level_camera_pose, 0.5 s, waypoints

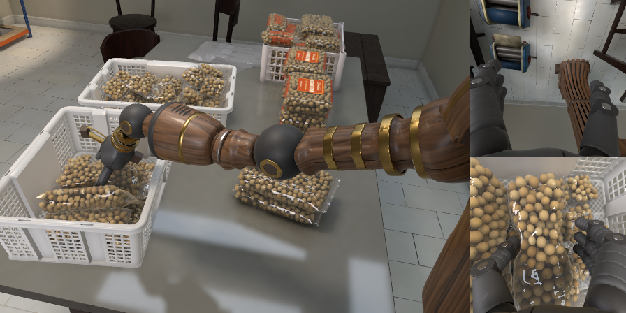R -311 639 806, -51 82 25, 8 -24 97, 83, tips 0 -53 145, 23 48 147, 0 48 147, -23 48 147. L -123 381 -124, 0 100 0, 20 0 98, 126, tips 0 76 145, 23 -74 147, 0 -74 147, -23 -74 147. Camera 728, 3 58 82, 100 -4 0
R422660452449582525508476597083t500500500i500500500m500500500r500500500 L469595219500600500520500598126t500500500i500500500m500500500r500500500

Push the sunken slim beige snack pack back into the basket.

R422660451450583525508476597082t500501500r500501500
